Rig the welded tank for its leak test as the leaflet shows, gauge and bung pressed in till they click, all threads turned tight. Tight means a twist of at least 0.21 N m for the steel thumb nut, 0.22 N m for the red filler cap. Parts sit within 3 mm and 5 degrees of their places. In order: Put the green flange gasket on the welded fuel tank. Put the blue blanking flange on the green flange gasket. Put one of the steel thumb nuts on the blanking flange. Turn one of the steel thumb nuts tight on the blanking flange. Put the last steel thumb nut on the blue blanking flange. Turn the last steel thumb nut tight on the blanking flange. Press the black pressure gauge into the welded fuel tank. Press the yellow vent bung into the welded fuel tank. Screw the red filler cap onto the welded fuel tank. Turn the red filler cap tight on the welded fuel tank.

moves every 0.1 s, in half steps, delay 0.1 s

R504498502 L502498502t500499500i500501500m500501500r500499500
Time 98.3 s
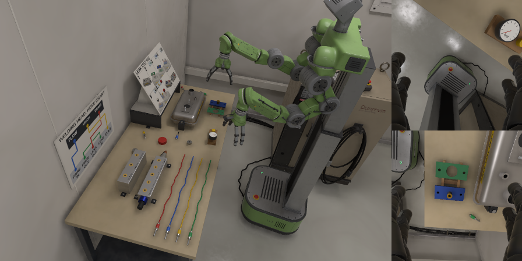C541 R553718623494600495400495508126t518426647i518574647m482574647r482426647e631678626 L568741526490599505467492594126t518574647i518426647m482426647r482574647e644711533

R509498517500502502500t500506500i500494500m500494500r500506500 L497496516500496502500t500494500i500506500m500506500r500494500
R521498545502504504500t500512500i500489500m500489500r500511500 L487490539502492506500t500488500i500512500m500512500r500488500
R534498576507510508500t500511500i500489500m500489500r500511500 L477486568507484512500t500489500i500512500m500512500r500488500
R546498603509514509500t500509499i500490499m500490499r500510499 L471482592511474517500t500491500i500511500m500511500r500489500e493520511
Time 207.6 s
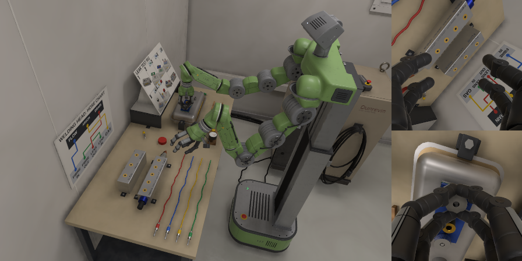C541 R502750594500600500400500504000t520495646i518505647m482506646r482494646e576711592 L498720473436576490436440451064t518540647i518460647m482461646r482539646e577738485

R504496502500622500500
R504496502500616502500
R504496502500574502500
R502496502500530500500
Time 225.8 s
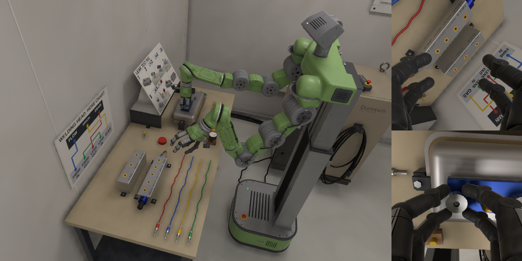C541 R502750595500600500509500600014t518485647i518515647m482515647r482485647e579697592 L498720473436576490436440451064t518540647i518460647m482461646r482539646e577738485

hold
hold
R504498500500504500500t500503500i500497500m500497500r500503500
R504498500500514500500t500505500i500495500m500495500r500505500
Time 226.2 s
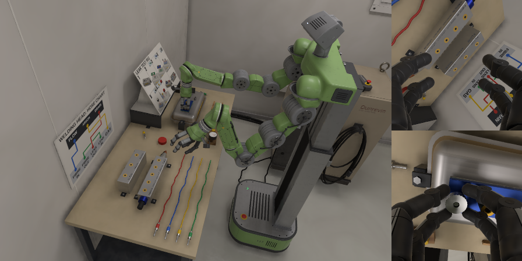C541 R502751595500600500504500600014t518485647i518515647m482515647r482485647e580697592 L499720473436576490436440451064t518540647i518460647m482461646r482539646e577738485

R504498502500552500500t500505500i500495500m500495500r500506500
R504498502500594500500t500505500i500495500m500494500r500506500
R502498502500614500500t500505500i500495500m500494500r500506500
R502498502500618500500t500500499i500494500m500499500r500507499
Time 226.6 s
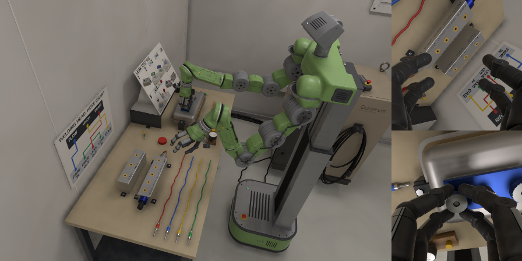C541 R502750594500600500548500588004t518490647i518510647m482510647r482489648e579699592 L499720473436576490436440451064t518540647i518460647m482461646r482539646e577738485

R502500502500618500500t500503498i500494497m500494497r500506497
R502500502500618500500t500506497i500491495m500489494r500511494
R504500502500620500500t500510496i500488493m500483492r500515492
R504498502500620500500t500508497m500485493
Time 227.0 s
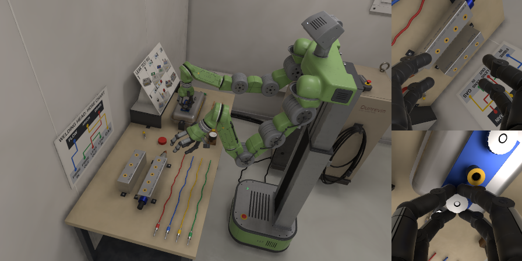C541 R502751594500600500599500511000t519493646i518507646m482508646r482492646e578703592 L498720473436576490436440451064t518540647i518460647m482461646r482539646e577738485

R502498502500620500500i500488494r500513494
R502498502500618500500r500511495
R502496502500618500500m500488494
R502496502500618500500m500487494
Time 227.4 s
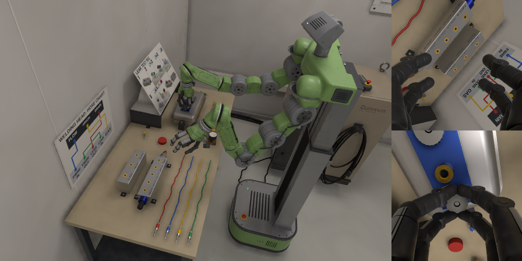C541 R502751594501600500581500441000t519494645i518507646m482507646r482494646e578706592 L499720473436576490436440451064t518540647i518460647m482461646r482539646e577738485

R502498502500618500500
R502498502500618500500
R502496502502620500500
R502496502500620500500
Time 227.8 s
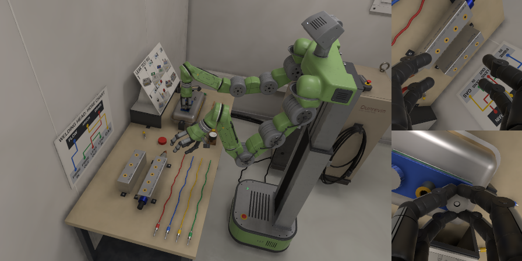C541 R502751594501600500508500400000t519494646i518507646m482507646r482494646e577708592 L499720473436576490436440451064t518540647i518460647m482461646r482539646e577738485

R502498502500618502500
R502498502500618502500
R502496502500618500500
R502496502500620500500
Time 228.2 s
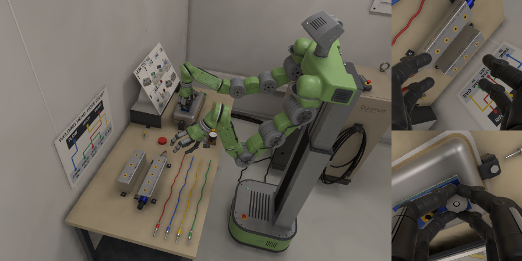C541 R502751594500600500423500436000t519493646i518507646m482506646r482495646e576710592 L499720473436576490436440451064t518540647i518460647m482461646r482539646e577738485

R504498502500620500500t499507497r500508497
R504498502500618502500t499506497i500489495m500491496r501507497
R504498502500618502500t499508497i500488495m500489495r500511495
R504498502500620500500
